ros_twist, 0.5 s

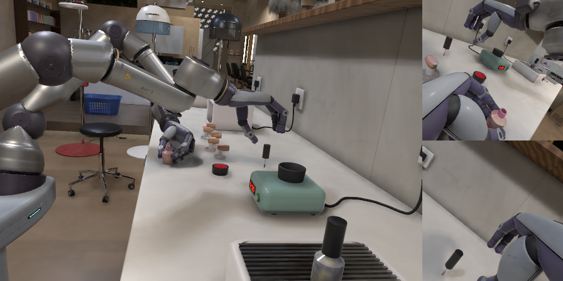R 706 231 117, 43 20 -88, 80 36 47, 51, tips 17 18 136, 26 85 138, 5 85 138, -15 85 134. L 451 222 23, -14 -88 -45, -99 16 0, 24, tips 17 -30 137, 24 -69 138, 5 -71 137, -11 -28 71. Camera 679 -611 303, -13 96 -26, 98 16 8

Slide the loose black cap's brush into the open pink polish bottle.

right_twist: {linear: {x: -0.009, y: 0.100, z: -0.023}, angular: {x: 0.02, y: -0.05, z: 0.11}}
right_gripper: {position: 0.051}
right_thumb: {thumb_x: 0.000, thumb_y: 0.000, thumb_z: 0.000}
right_index: {index_x: 0.000, index_y: 0.000, index_z: 0.000}
right_middle: {middle_x: 0.000, middle_y: 0.000, middle_z: 0.000}
right_ring: {ring_x: 0.000, ring_y: 0.000, ring_z: 0.000}
left_twist: {linear: {x: 0.000, y: 0.000, z: 0.000}, angular: {x: 0.00, y: 0.00, z: 0.00}}
left_gripper: {position: 0.009}
left_thumb: {thumb_x: 0.000, thumb_y: 0.000, thumb_z: 0.000}
left_index: {index_x: 0.000, index_y: 0.000, index_z: 0.000}
left_middle: {middle_x: 0.000, middle_y: 0.000, middle_z: 0.000}
left_ring: {ring_x: 0.000, ring_y: 0.000, ring_z: 0.000}
